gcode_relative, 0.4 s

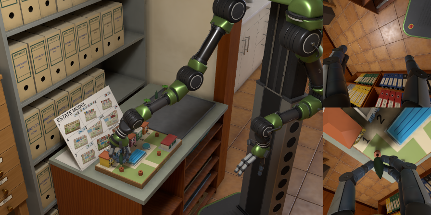R 690 -192 885, -1 0 -100, -97 25 1, 12, tips 0 -15 145, 12 16 146, -12 14 146. L 236 216 923, 43 0 -90, -90 1 -43, 126, tips 0 75 145, 12 -74 147, -12 -74 147. Base. Camera 1261 1211 2095, -42 -74 -52, -87 49 0

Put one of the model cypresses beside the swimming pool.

T1 G91 G1 X-0.4 Y0.1 Z-3.4 A0.0 B0.0 C0.0 S0.0
